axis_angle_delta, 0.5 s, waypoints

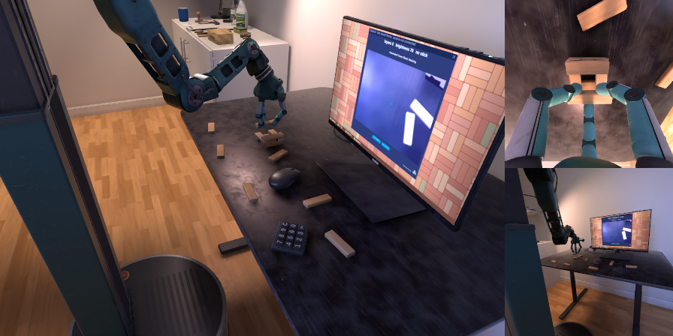R 506 170 811, 0 -1 -100, -88 47 0, 29, tips 0 -21 152, 19 11 151, -22 13 152. Base. Camera 82 -748 1282, 31 78 -55, 93 -37 0

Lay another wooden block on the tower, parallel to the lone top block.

position: 0.2 0.7 -0.5; rotation: 0.42 -0.21 0.88 1.2; gripper: 1.4; thumb: -0.1 0.1 0.0; index: -0.3 0.2 -0.1; middle: 0.9 -0.6 -0.4
base: 0.0 0.0 0.0
